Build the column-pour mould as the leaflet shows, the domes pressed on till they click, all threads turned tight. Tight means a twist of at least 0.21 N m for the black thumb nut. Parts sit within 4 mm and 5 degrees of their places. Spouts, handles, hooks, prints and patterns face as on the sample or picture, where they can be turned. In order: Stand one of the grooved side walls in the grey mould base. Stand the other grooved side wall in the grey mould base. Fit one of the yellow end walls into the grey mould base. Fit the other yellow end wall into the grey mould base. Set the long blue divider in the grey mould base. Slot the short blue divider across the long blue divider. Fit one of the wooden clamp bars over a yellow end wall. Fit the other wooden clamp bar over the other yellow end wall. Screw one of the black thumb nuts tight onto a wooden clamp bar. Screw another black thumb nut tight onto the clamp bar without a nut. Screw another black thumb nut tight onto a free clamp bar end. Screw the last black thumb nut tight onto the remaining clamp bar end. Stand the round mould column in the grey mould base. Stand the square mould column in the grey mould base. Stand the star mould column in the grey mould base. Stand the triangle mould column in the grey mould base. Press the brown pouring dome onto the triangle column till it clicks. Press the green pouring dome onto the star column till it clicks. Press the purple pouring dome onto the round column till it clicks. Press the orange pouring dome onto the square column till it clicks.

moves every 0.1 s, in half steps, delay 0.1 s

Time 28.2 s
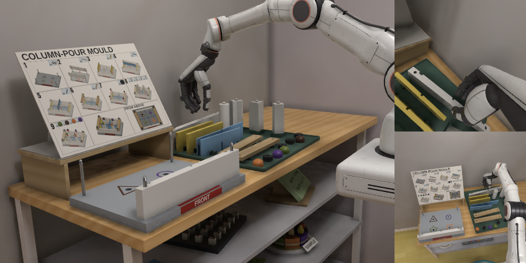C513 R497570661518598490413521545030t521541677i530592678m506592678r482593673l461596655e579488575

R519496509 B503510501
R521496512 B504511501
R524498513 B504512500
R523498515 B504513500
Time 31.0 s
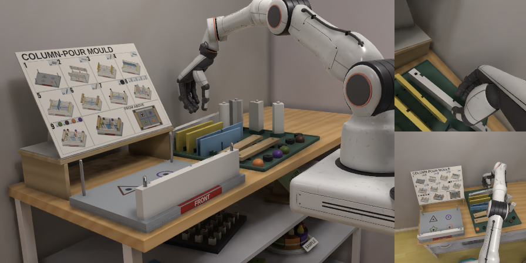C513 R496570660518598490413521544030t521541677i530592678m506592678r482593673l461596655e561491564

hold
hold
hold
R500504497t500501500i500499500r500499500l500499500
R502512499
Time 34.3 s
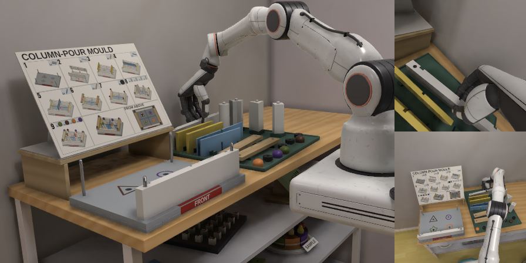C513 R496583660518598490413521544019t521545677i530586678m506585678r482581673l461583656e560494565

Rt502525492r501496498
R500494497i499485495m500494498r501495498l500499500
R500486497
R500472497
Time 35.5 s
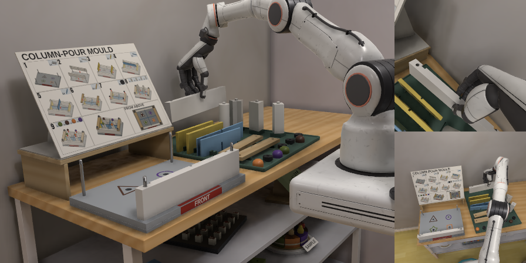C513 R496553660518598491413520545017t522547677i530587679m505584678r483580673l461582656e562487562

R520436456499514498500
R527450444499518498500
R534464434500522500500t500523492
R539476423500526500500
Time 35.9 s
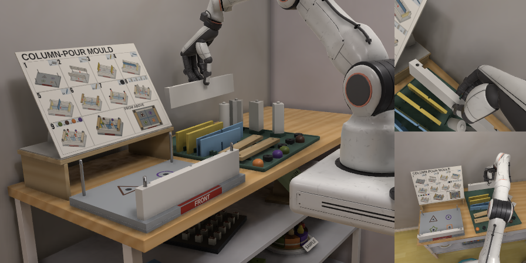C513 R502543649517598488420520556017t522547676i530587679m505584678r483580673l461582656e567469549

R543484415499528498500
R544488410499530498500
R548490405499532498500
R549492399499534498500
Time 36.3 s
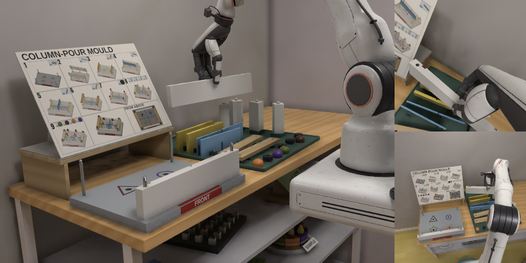C513 R511541630513598485435520573017t522547676i530587679m505584678r483580673l461582656e577452529

R545490404499534498500t499522493
R538490409499534498500
R529492416499536498500
R518492426496536498500
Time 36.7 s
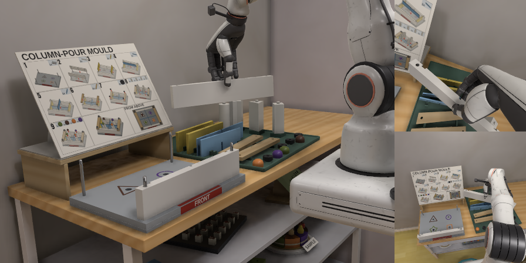C513 R519541610508598483457519588017t522547677i530587679m505584678r483581673l461582656e586444509

R506492437496536498500
R497492443498536497500
R489492446498538497500
R482490451499538498500
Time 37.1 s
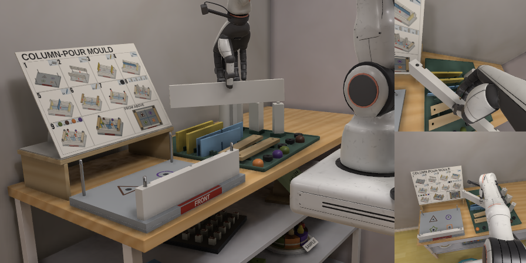C513 R519540597503598480483520596017t522547677i530587679m505584678r483581673l461582656e590443500

R480490455499538498500
R480492455497538500500
R480494455497536500500
R481492452499538498500
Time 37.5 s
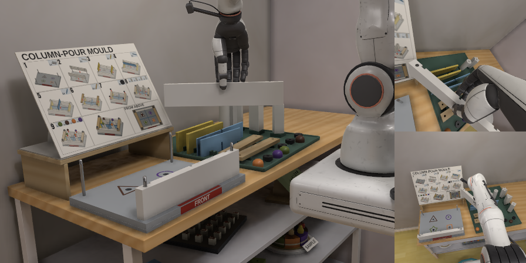C513 R515539587497598480511520597017t522547677i530587679m505584678r483581673l461582656e591442497

R480492451499538498500
R481492452497538500500
R481492452497538500500
R482492454497536500500
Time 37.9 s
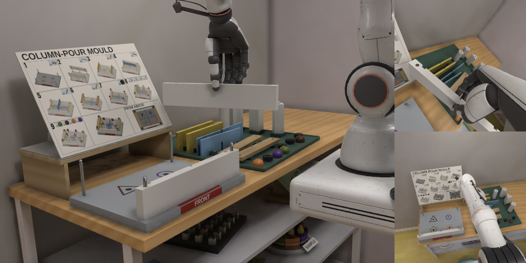C513 R511538576491598482538520590017t522547677i530586679m505584678r483581673l461582656e590443497

R481492452497538500500t498522493
R479492453497538500500
R478494452497538500500
R476494453497538500500
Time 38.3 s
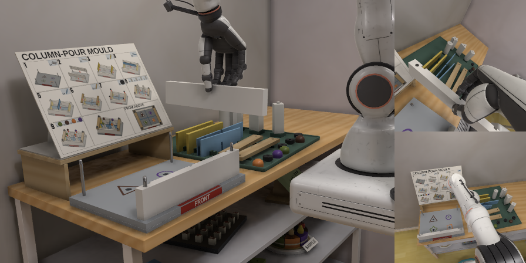C513 R506538566486598485562520576017t521547677i530586679m505584678r483581673l461582656e586443498

R476494456497538500500
R476496456497538500500
R474498457497538500500
R472498456496538501500
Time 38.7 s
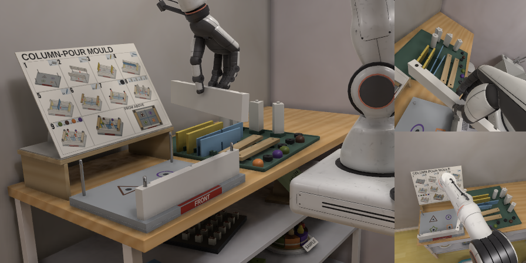C513 R501537557483598490581520554017t521547677i530586679m505584678r483581673l461582656e580444499

R471498459496536501500
R469498460498538501500
R468498462498538501500
R466500463498538501500
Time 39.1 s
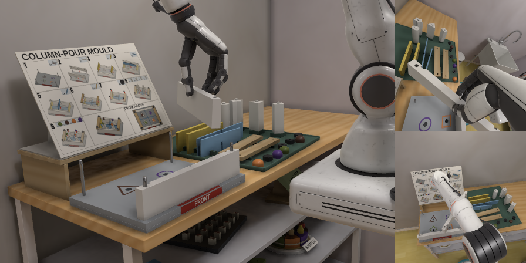C513 R494538548480598495594520529017t521547677i530586679m505584678r483581673l461582656e572446501

R462502468498538501500
R456502472497538502500
R449504480497536502500
R441506486498536501500
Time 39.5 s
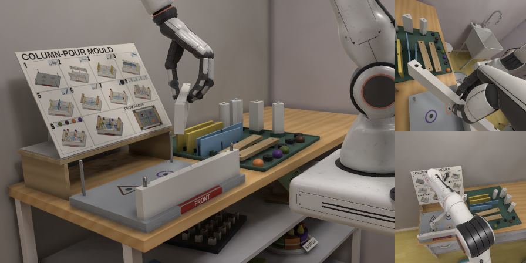C513 R485539543480598501598520501017t521547677i530586679m505584678r483581673l461582656e562450504

R433508491498538501500
R428510495498538501500
R423510498498538504500
R424512500498536504500
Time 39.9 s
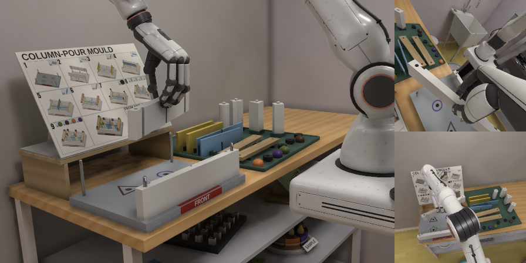C513 R469542541482598507594520473017t521547677i530586679m505584678r483581673l461582656e546459509

R431514503500534503500
R435520502500530503500
R447524501499526506500
R458524503499520506500
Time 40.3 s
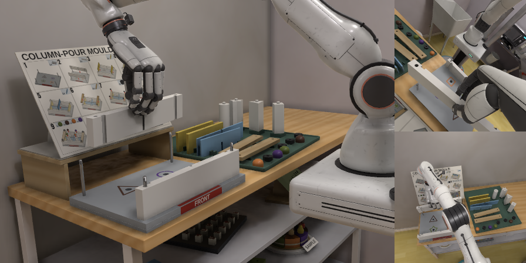C513 R455547541484598511585519452017t521547677i530586679m505584678r483581673l461582656e533471513

R472522502501514504500
R482520503500508503500
R491516501
R498510501
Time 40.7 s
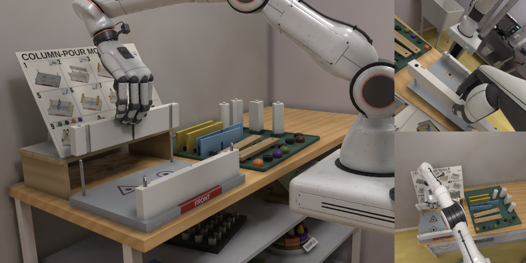C513 R450552542484598512581520445017t521547677i530586679m505584678r483581673l461582656e529477515

R503502500500500503500
hold
hold
hold
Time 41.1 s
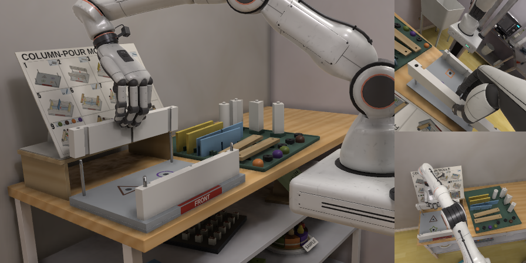C513 R450553542483598512581520445017t521547677i530586679m505584678r483581673l461582656e529476515

hold
hold
R506496501
R507496503
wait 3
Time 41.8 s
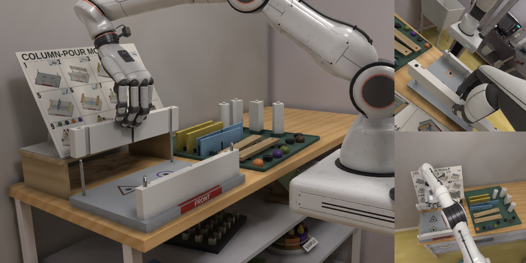C513 R451553542483598512581520445017t521547677i530586679m505584678r483581673l461582656e529476515

R500496500499498498500
R497498500497498492500
R496500498496498491500
R496500498497498492500
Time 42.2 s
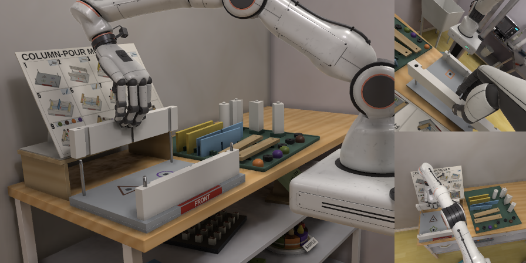C513 R450554542488599509583516446017t521547677i530586679m505584678r483581673l461582656e526481516

R499496498498498497500
R502496499
hold
hold
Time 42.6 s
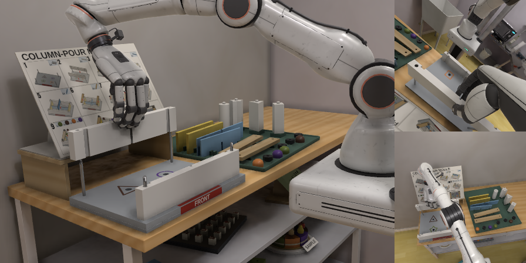C513 R449554541489599508583514446017t521547677i530586679m505584678r483581673l461582656e524484517

R503498500
R504502499500500500500
R506506501
R506506501
R503504500500500500500
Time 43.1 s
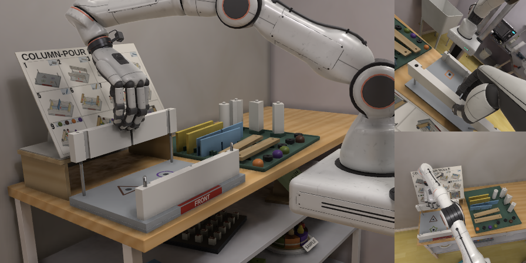C513 R449556542489599508583513446017t521547677i530586679m505584678r483581673l461582656e524484517

R503502500
hold
R504496499
hold
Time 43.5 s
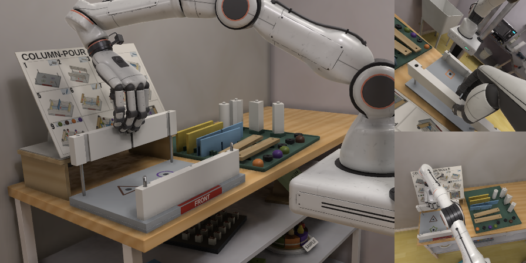C513 R449557542490599508583513446017t521547677i530586679m505584678r483581673l461582656e524485517

hold
R504498499
R504502499499500498500
R506502501
hold
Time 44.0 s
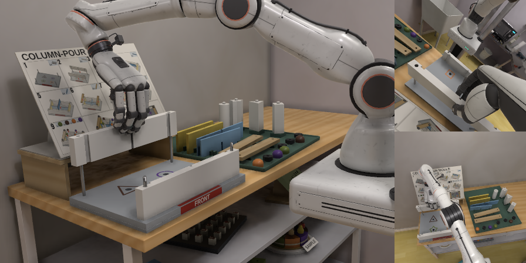C513 R449558541490599508583512446017t521547677i530586679m505584678r483581673l461582656e523486517

hold
R503496500
R502496499
hold
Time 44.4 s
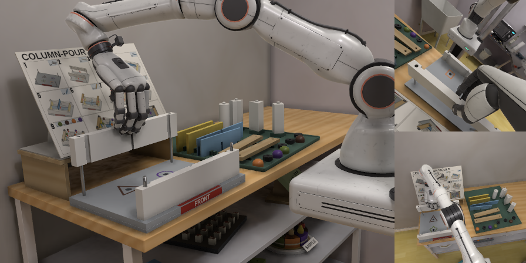C513 R449558542490599508583512446017t521547677i530586679m505584678r483581673l461582656e523486517

R503496498
R505496497t498521493i499483494m501494497r500495498
R508496497
R507496500
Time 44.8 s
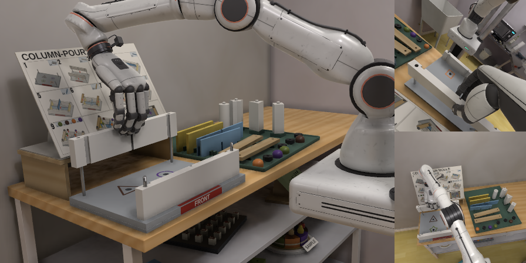C513 R449559541490599508583512446017t521547677i530586679m506584678r482581673l461582656e523485517

R506498501
R504502502
hold
R503498500
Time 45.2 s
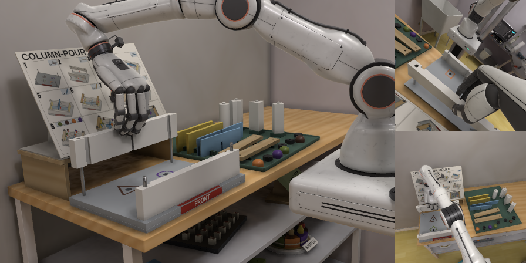C513 R450559541490599508583512446017t521547677i530586679m506584678r482581673l461582656e523485517

hold
hold
R504500499
R504508499
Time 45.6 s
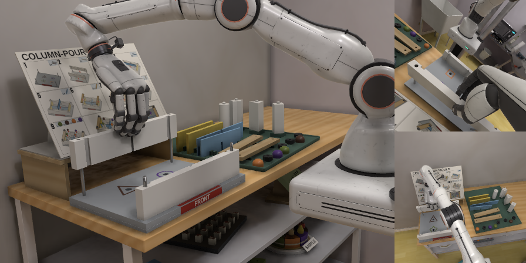C513 R449560541490599508583512446017t521547677i530586679m506584677r482581673l461582656e523486517

R503518500t498522493m500495498
R503526500
R503532500
R504534499
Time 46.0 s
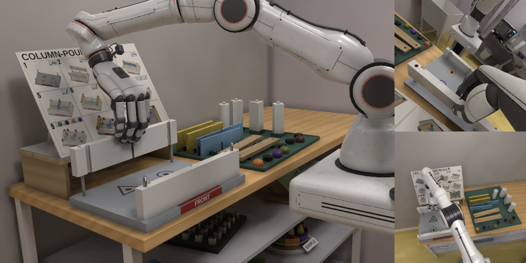C513 R449566542491599508583512446017t521547677i530586679m506584678r482581673l461582655e523487517

R503534500
R503532500
R503530500
R503526500498500501500
